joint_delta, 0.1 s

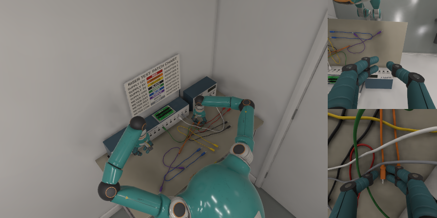R joints 97 82 -78 94 95 -79 12, 530 -359 867, 2 -2 -100, 92 38 1, 16, tips 0 -17 145, 12 16 146, -12 16 146. L joints 150 76 -75 103 131 -113 -20, 368 189 1221, 5 1 -100, -1 100 1, 16, tips 0 18 146, 12 -16 146, -12 -16 146. Torso joints 412. Base. Camera -308 472 2305, 57 -37 -74, -61 -79 -8

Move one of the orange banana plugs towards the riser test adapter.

R503498501500503492512501t500500500i500501501m500499500 L501500500500500499500500t500500500i500500500m500500500 B500500500
